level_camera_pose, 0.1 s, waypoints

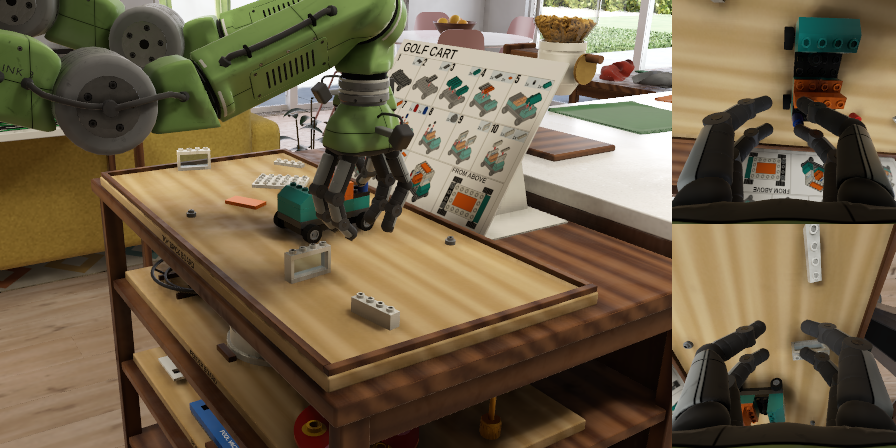R 34 301 860, 0 100 0, -84 0 -54, 38, tips 19 -27 147, 18 27 146, -18 27 147, -18 -27 146. L 42 290 1050, -1 100 -1, -59 0 81, 26, tips 18 21 147, 18 -21 147, -18 -21 147, -18 20 146. Base. Camera 404, 0 34 94, 100 -1 0
R509575465500600500416500446038t500500500i500500500m500500500r500500500 L511573513499600499441500581026t500500500i500500500m500500500r500500500 B500500500

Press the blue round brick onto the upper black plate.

R509575465500600501416500446038i500501500r500499500 L510576513500600500442500581026t500501500
